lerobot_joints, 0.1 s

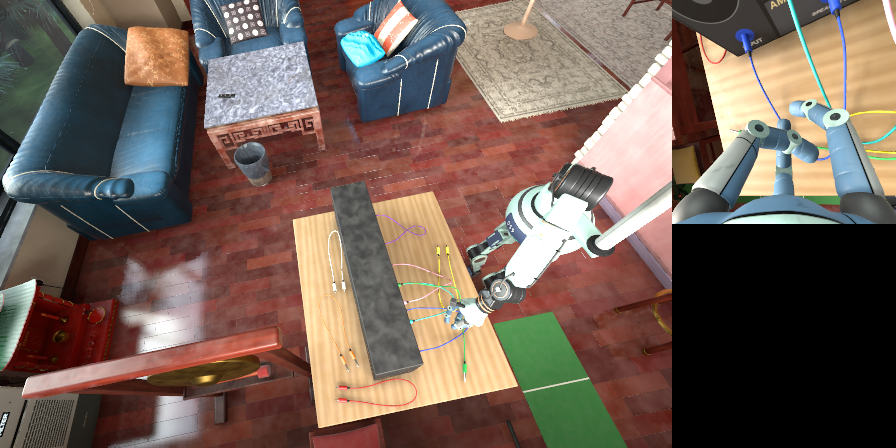R joints -33 37 94 -56 21 -135, 583 312 114, 56 6 -83, -66 -57 -49, 24, tips 0 28 103, 14 8 147, -14 8 147. Torso joints 304. Base. Camera 942 456 1254, -6 -51 -86, -96 27 -9
{"j1.pos": -33.2, "j2.pos": 37.2, "j3.pos": 94.2, "j4.pos": -56.1, "j5.pos": 21.1, "j6.pos": -134.7, "grip.pos": 17, "thumb_x.pos": 0.0, "thumb_y.pos": 27.9, "thumb_z.pos": 102.8, "index_x.pos": 13.6, "index_y.pos": 8.0, "index_z.pos": 146.7, "middle_x.pos": -13.8, "middle_y.pos": 7.8, "middle_z.pos": 146.7, "t1.pos": 304.4, "forward.pos": 0.0, "left.pos": 0.0, "turn_left.pos": 0.0}

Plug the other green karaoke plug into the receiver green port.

{"j1.pos": -32.6, "j2.pos": 37.3, "j3.pos": 97.6, "j4.pos": -68.3, "j5.pos": 8.8, "j6.pos": -127.2, "grip.pos": 17, "thumb_x.pos": 0.0, "thumb_y.pos": 28.0, "thumb_z.pos": 102.8, "index_x.pos": 13.5, "index_y.pos": 8.1, "index_z.pos": 146.5, "middle_x.pos": -13.7, "middle_y.pos": 7.7, "middle_z.pos": 146.7, "t1.pos": 304.4, "forward.pos": 0.1, "left.pos": 0.0, "turn_left.pos": 0.0}
